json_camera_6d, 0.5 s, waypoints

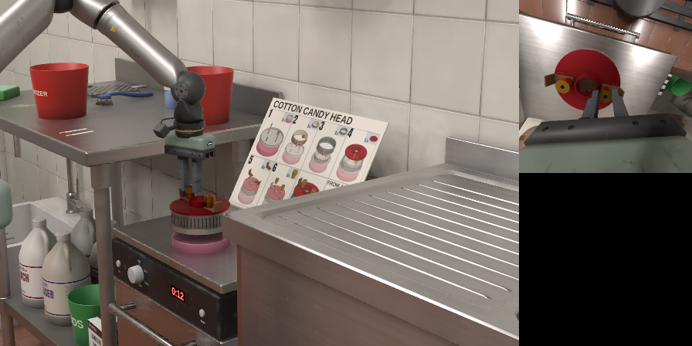R -155 30 1957, 1 96 26, -82 -15 55, 23. Base. Camera 661, -1 -97 -26
{"arm": {"position": [-0.155, 0.030, 1.957], "rotation": [-0.567, 0.221, -0.794, -0.824, -0.146, 0.548], "gripper": 0.023}, "base": [0.000, 0.000, 0.000]}

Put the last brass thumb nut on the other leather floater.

{"arm": {"position": [-0.155, 0.030, 1.956], "rotation": [-0.577, 0.212, -0.789, -0.816, -0.145, 0.559], "gripper": 0.033}, "base": [0.000, 0.000, 0.000]}
